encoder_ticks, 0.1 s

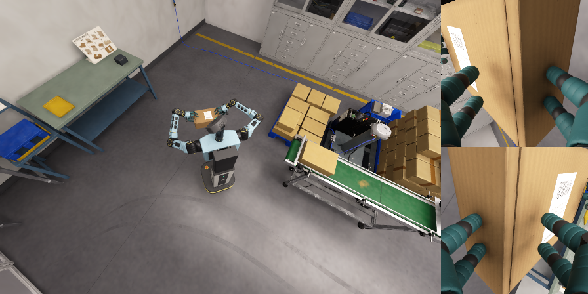R joints 64 60 -62 105 116 -64 -52, 477 -122 968, 5 75 -66, 4 65 76, 59, tips 18 -40 132, 19 35 131, -19 35 131, -19 -41 131. L joints 43 39 -26 95 97 -93 -55, 490 130 969, -5 -75 -66, 4 66 -75, 68, tips 18 40 132, 19 -44 131, -19 -44 131, -19 42 132. Torso joints 647. Base. Camera -491 208 2295, 39 -16 -91, -30 -95 4
2774,2733,1343,3237,3364,1314,1456,59,18,-40,132,19,35,131,-19,35,131,-19,-41,131,2536,2492,1753,3124,3156,995,1418,68,18,40,132,19,-44,131,-19,-44,131,-19,42,132,647,0,0,2048

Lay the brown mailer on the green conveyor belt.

2769,2727,1344,3238,3369,1327,1455,44,19,-28,131,19,35,131,-19,34,131,-19,-31,131,2529,2487,1755,3125,3160,1006,1417,52,18,29,131,19,-44,131,-19,-44,131,-19,35,132,647,-9,-5,2044
